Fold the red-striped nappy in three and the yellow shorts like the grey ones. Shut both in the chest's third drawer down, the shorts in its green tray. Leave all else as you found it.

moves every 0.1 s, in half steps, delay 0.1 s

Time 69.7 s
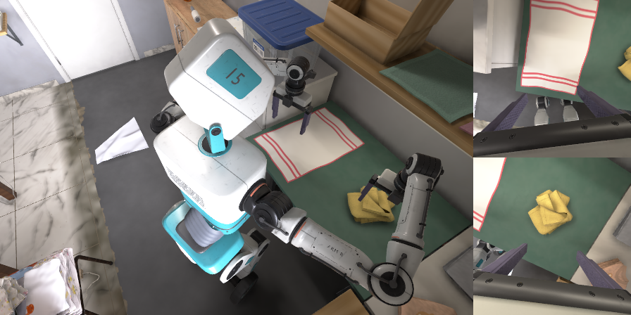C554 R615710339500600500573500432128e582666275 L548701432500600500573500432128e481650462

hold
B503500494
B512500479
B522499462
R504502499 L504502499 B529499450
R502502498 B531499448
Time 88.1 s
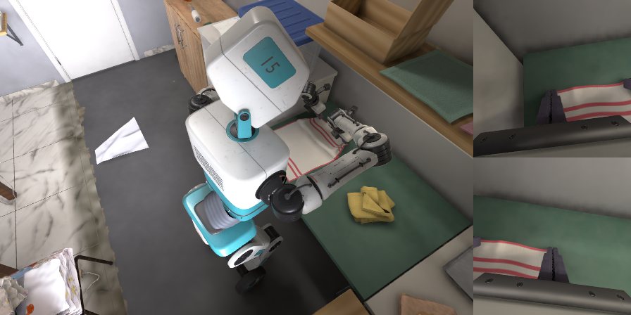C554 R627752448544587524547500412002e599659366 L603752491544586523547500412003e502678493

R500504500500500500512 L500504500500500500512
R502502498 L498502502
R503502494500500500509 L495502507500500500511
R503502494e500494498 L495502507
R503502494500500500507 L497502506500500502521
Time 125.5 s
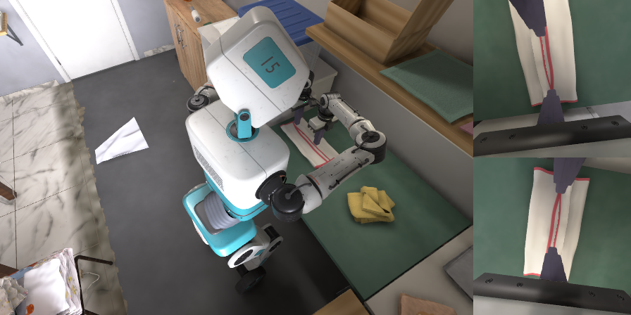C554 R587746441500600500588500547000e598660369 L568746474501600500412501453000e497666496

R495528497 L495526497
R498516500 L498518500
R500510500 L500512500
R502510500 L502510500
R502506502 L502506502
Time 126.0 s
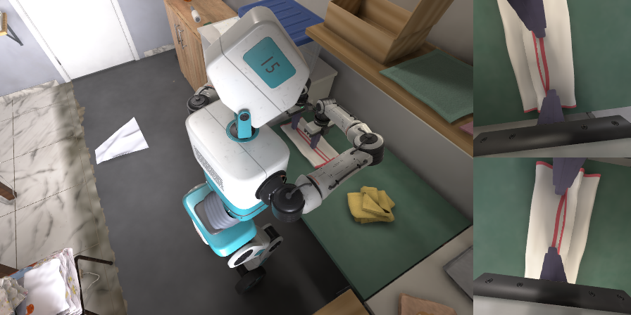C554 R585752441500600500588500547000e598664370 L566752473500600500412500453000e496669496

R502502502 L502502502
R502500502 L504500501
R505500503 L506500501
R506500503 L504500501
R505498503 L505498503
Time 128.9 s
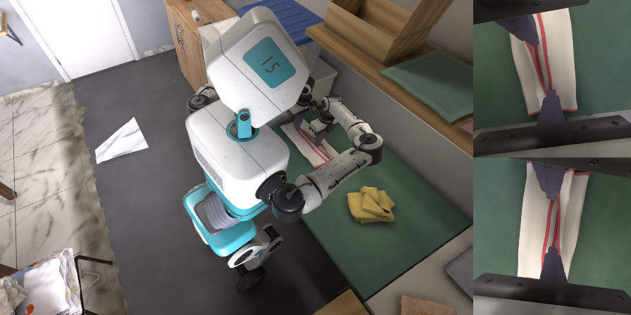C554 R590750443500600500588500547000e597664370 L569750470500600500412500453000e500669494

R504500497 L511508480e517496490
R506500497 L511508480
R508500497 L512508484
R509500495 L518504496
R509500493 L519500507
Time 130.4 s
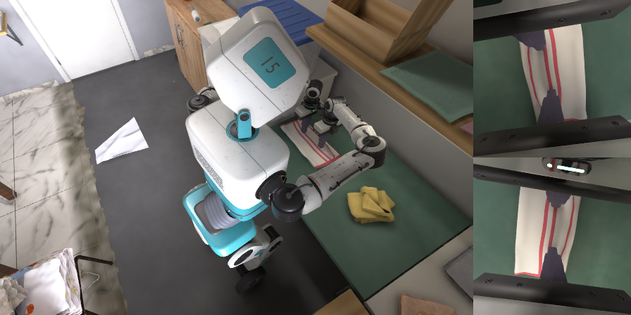C554 R594750440500600500588500547000e599665368 L577751466500600500412500453000e507670490

hold
hold
R500496498e498490502 L500494500
R500490498500502500510 L500488500500498500510
R499482496500506500508 L500480500500494500508
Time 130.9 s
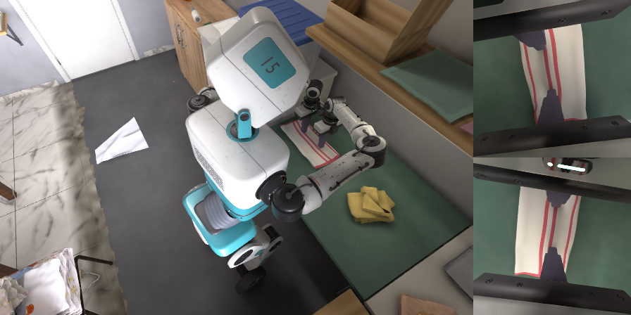C554 R594750440500600500588500547000e599664368 L578751466500600500412500453000e507670490

R501474492500512500513 L498472500500488500513
R503468490500516500500 L498466498500484500500
R504464485500520500509 L498462498500480500519
R503462481500524500500 L496460499500476500500
R505460477500528500506 L496456499500472500519e496474501
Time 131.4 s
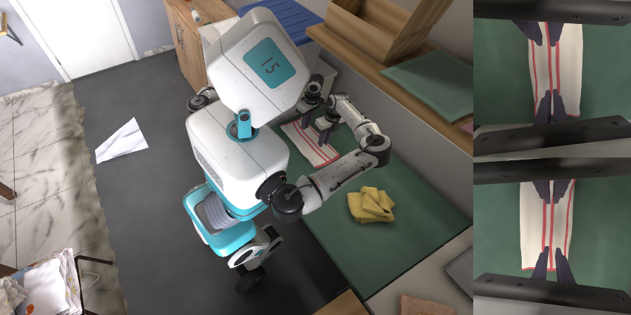C554 R594742438500600500593500536019e600659364 L577743466500600500418500442006e506666490

R504462467500532500500 L493458495500468500500e498468498
R502464459500534500503 L489464493500466502503
R501468451498534500500 L486468490500466502500
R501472447498534502503e509472450 L484472488498466500503
R500476443500534502500 L482474488500468500500
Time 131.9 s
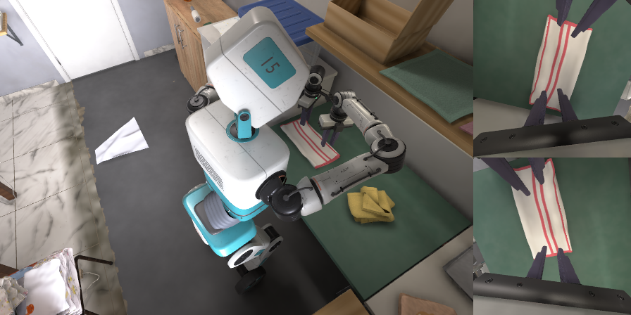C554 R595732428501600500600499506028e603652354 L575732464500600500440500420028e504659490

R500476441500532500503 L482476488500468500503
R500478439498532500500 L482478486500466500500
R500478439498534500503 L482478486500466500503
R498478440498534500500 L482480484498466500500
R498480440498534500503e498482442 L480480485498466502503
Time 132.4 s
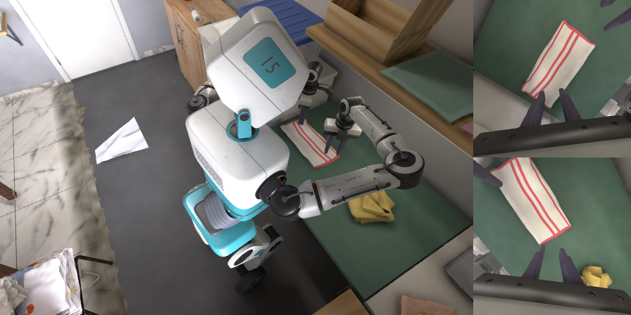C554 R595726413500600501597500477037e605646338 L570726461501600500465501406037e501655492

R500480439498534502500e496484440 L480480487500466502500
R499480437500534502500e493488438 L480480487500466500500
R499480437500534500500 L480480485500466500500
R499480437498534500505 L480480485500466500505
R499480437498534500500 L482480486500466500500e490482499
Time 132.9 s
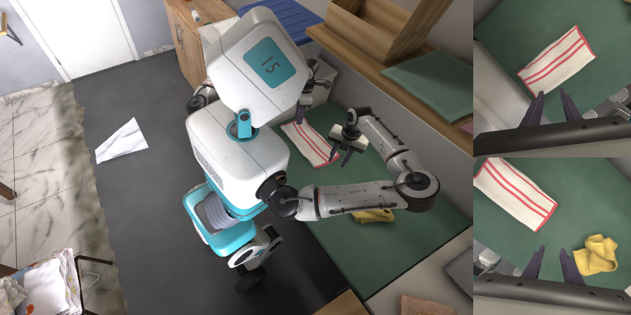C554 R595720394500600501582500443040e603642320 L564720457500600500501500400040e498651492

R500480439498532500500 L482480486498468500500e490478497
R500482441498530500500 L480482485498468502500
R499484446498530500504 L482484488500470502504
R500486454498526500500 L486486490500474500500
R498486460500522500500 L489488491500478500500
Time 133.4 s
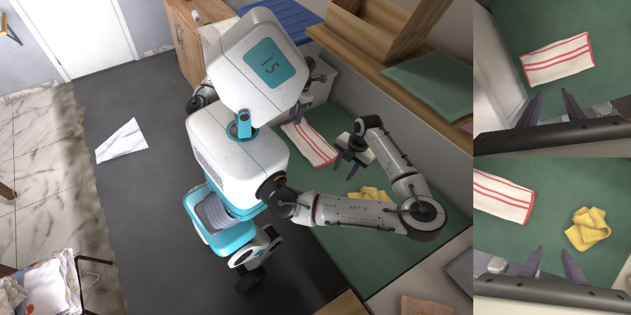C554 R594714378500600500561500421049e600643303 L559714453500600500532500405049e495646492

R500490468500518500500 L489490493500484500500
R501492476498512500500 L491492493500488500500
R500496484498508500500 L495494497500490500500
R501496490500506500500 L498496498
hold
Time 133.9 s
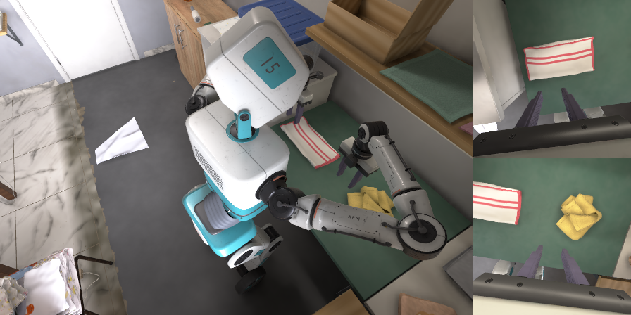C554 R594712370500600500548500412049e597646295 L556712451500600500546500411049e493644492

hold
hold
B497500501
B488500504
L498500498500498500500 B475500509
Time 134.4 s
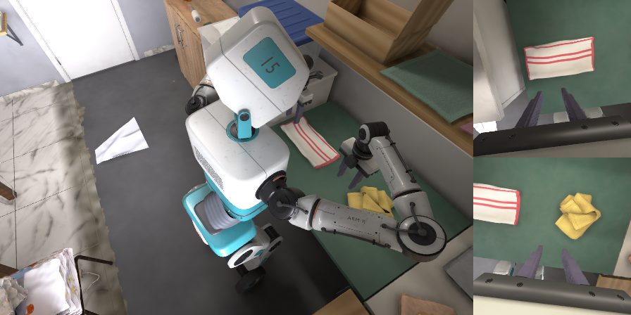C554 R594712369500600500547500412049e596646294 L556712451500600500547500412049e493644492

R496498499500500500500 B462500513
B452499517
B445499520
B440499521
B438499521
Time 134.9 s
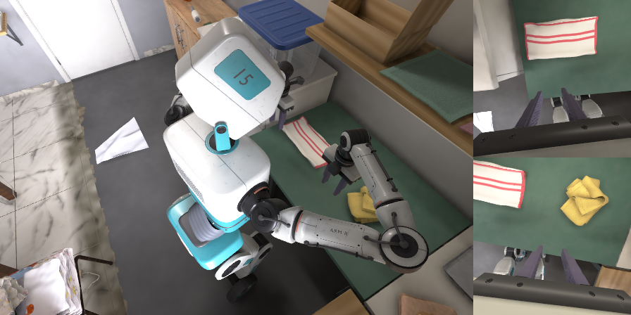C554 R577712362500600500552500415049e583646287 L534712441500600500552500415049e469644479

R500500500 B440499521
B445499520
B452499518
B461499514
B472499510
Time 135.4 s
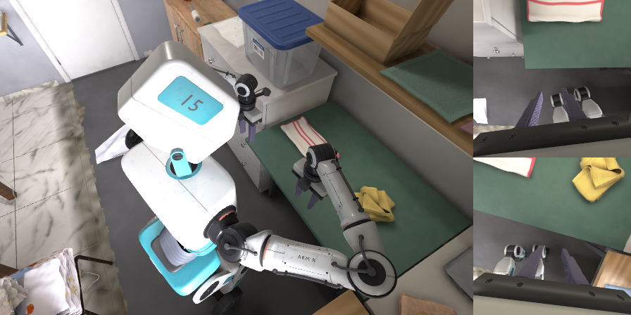C554 R552712349500600500559500419049e564646275 L503712425500600500559500419049e435644458

B485500505
B496500500
B502500493
B503500484
B502500475
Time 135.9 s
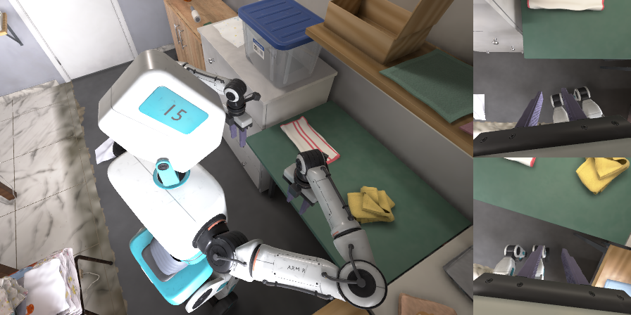C554 R546712345500600500559500420049e559646271 L496712420500600500560500420049e428644452

R500500498 B502500467
R500500498 L502500500 B503500459
B503500452
L502500500500502500500 B504500446
R500500498 B505500440
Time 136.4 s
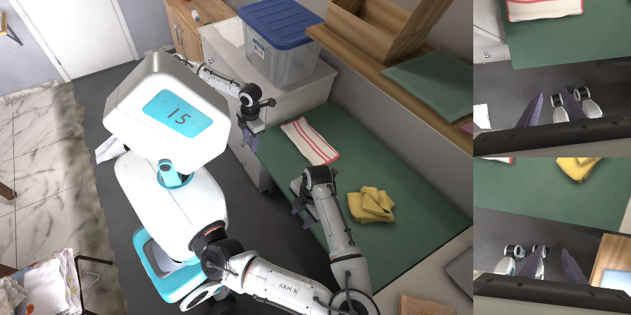C554 R548712331500600500548500412049e551646256 L510712413500600500548500412049e447644453

B506499434
B506499429
R500500498 L500500498 B506499425
B506500423
B507500421
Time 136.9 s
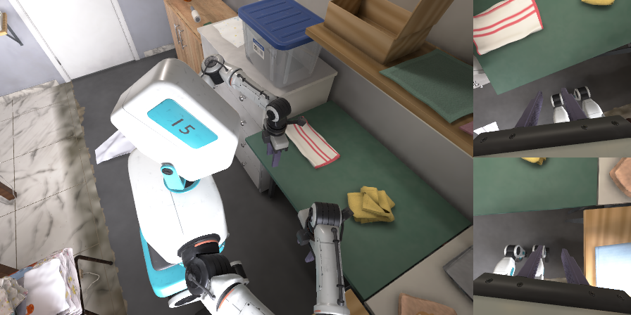C554 R547712304500600500523500403049e530646231 L531712393500600500523500403049e481644449

B507500420
B507499421
B507499422
B506500423
B506500426
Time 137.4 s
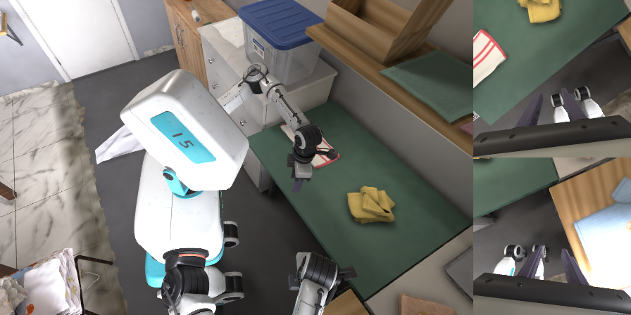C554 R537712275500600500493500400049e499646210 L549712364500600500492500400049e518644433

B506499430
B506499435
B505500440
B504500447
B504500454
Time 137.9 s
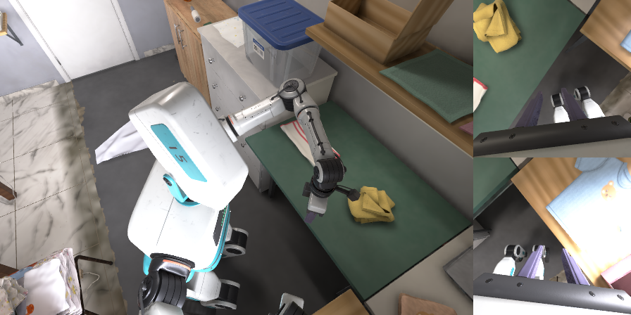C554 R521712253500600500466500406049e467646201 L557712336500600500466500406049e545644410

B503500461
R502500500 B503500468
L500500502 B502500477
R502500502 L500500502 B501500486
hold
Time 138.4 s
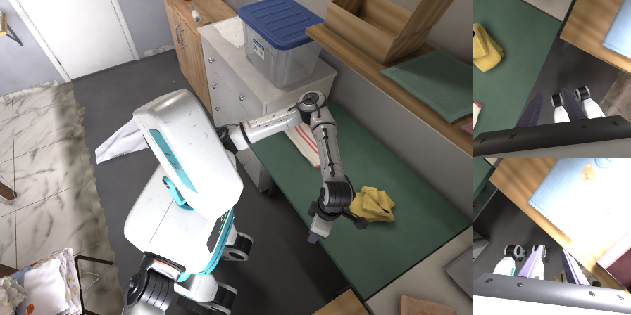C554 R511712243500600500453500411049e450646199 L557712321500600500453500412049e557644396

B503500505
B509500517
B517500529
R504500501 L502502502500498502500 B523501541
B529501551
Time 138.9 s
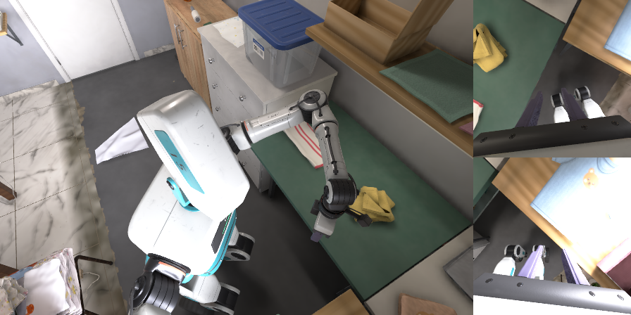C554 R516712244500600500456500410049e459646198 L560712322501600500455500411049e558644399

L503500504 B533502560
L502500502 B536502567
B539503572
B540503574
B540503573
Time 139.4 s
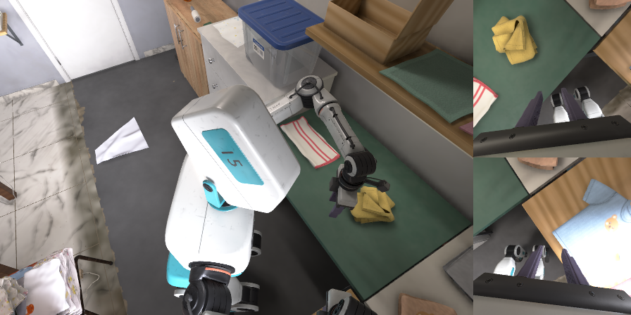C554 R551711256500600500477500403049e510646199 L577712343500600500477500403049e557644418

B539502571
B536502567
B532502560
B528502551
B523501541
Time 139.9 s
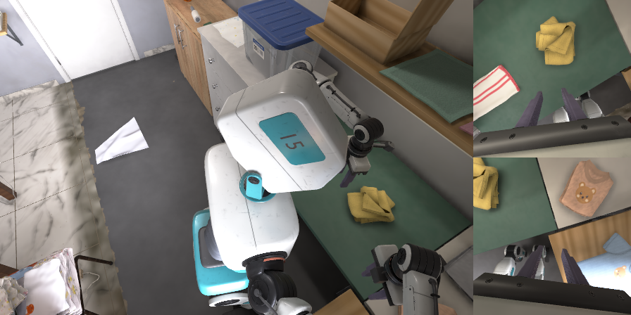C554 R590712281500600500504500400049e563646215 L591712372500600500504500400049e551644438

B516500530
B509500518
R498500498
R498500498 L500500498
hold
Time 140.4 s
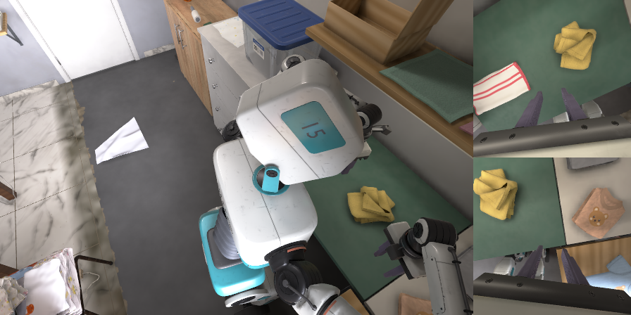C554 R604712296500600500516500401049e582646224 L594712386500600500517500401049e548644445

hold
L500500500
hold
hold
R506500499500500500503 L502502500500502500500
R514500496500500498509 L506504497500506500503
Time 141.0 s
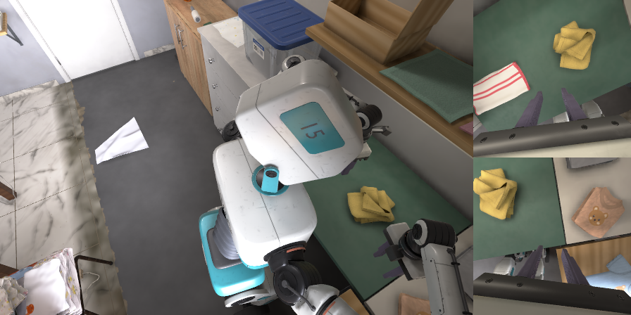C554 R604712295500600500516500401049e582646224 L594712385500600500516500401049e548644444

R527502492501500496500 L511506494500510500500
R539502489501500494519 L517508490500514500505
R552502485501498492500 L520512487500520500500
R566502483503498490511 L524516487500524500503
R576502481502498488500 L528520484500528500500
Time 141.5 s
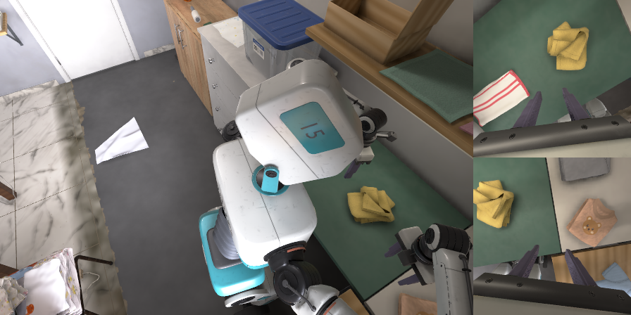C554 R615712292505600501517500401078e582648223 L598714383499600500502500400057e551646442

R582504479502496486510 L530522484500528498500
R584506480502496486500e500502498 L528524484500528498500
R584504480502496486509 L526524486500530500503
R584504480502496486500 L524526487500530500500
R584506482502494486508 L522528487500528498500
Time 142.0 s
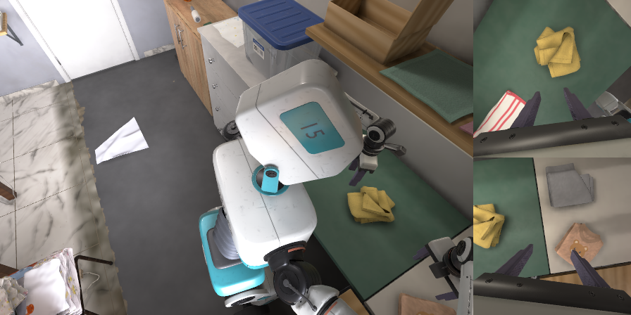C554 R637713287517598504520500402098e582650223 L606721378499600500474500403060e558651436

R584506482502494486500 L519528489500526498500
R582508483502494486507 L515528492500526500500
R582510483502494486500e512504511 L515530492500526500500e511512488
R583510485504492487507e512500512 L515532492500524500500
R583510485504490487500e516508514 L513532492500524498500
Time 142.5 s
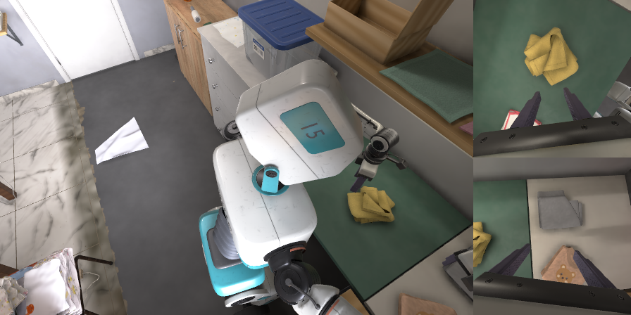C554 R661716282529595508527500404120e586652225 L611729375500600500450500413060e562656432

R581514485504490487505e518512516 L511532492500524498500
R577514487503490490500 L509532495500522500500
R569512488503490490500 L508530497500520500500
R555510492503490492500 L506526497500516500500
R544508494503492494503 L504520497500510500500
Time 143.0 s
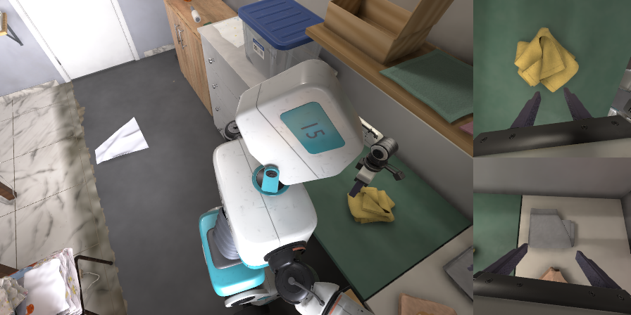C554 R682719278536592514536500407125e591655231 L614738374500600500433500426060e564661430

R530506498501496494500 L502514500500506500500
R518504498499498496500 L500508500500504500500
hold
hold
L500500500
hold
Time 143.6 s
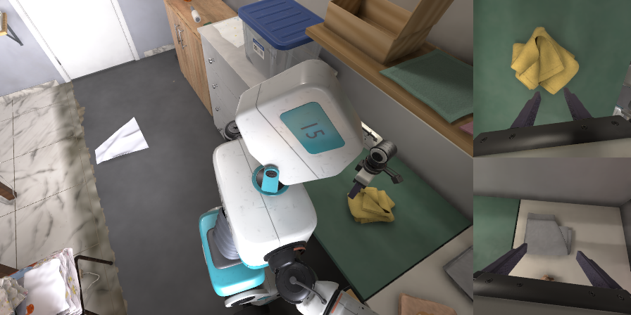C554 R688720277539591516539500408128e594657233 L614740374500600500430500429060e565663429

L500502500
R498500500 L500504500
R494500501 L500508500
R488498502500498500500 L500516500
R482496504500496500494 L498522500
R475494508500496500500 L498524500
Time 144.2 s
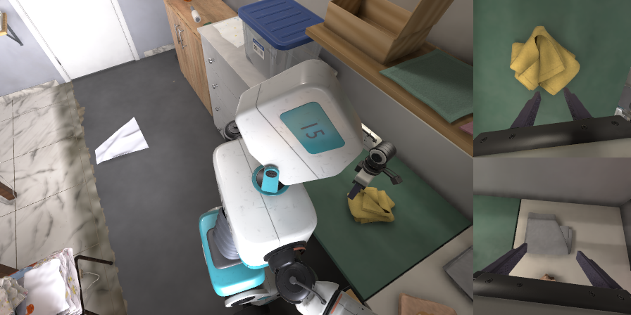C554 R686720277539591516540500408128e593657232 L614742374500600500430500429060e565664429

R469494510500496500490 L500526500
R463494509500494500500 L500526500
R457494512500490500494 L500524498
R454492515500488500500e476496475 L500524498
R452492517500488500495e477496477 L500524500
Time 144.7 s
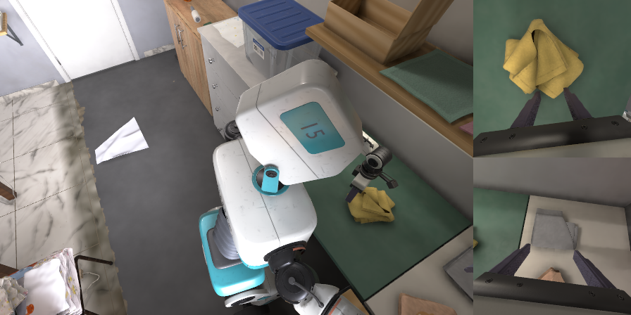C554 R677719280538591518545499411112e588657226 L614749374499600500430500429060e565668429

R450494517500486502500e479500479 L500518500
R448496517500484502494 L500512500500500500491
R450496519502484502500
R450498521502482502494 L500502500500500500483
R450498521500482502500
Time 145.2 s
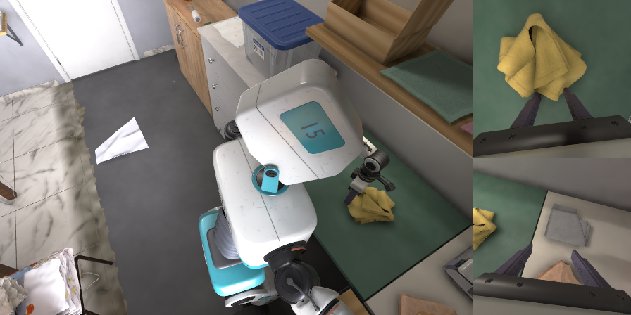C554 R663717285535590524557499418101e582657220 L614753373500600500430500429060e566670429

R450500521500482500495 L500500500500500500478
R452500521504480497500
R456500520506480497496 L500500500500500498490
R458500520506480499500
R462500519506480497495 L500500502500500500490
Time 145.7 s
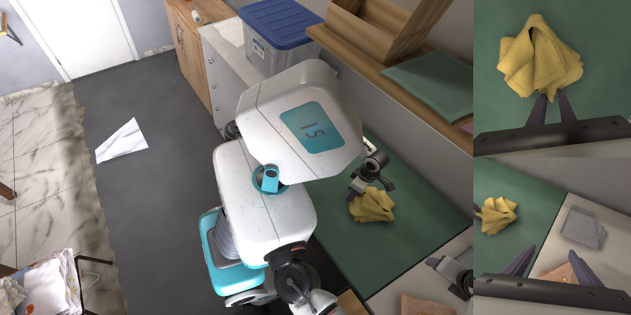C554 R650716291532589532571500430086e577660215 L614753373500600500430500429025e566670429

R464500519506480497500 L500500502500500500490
R466500517506480497496 L500500500500500500494
R468502517505480495500
R470502516507480495497 L500502500500500500495
R472500516508480497500 L500502500500500500495
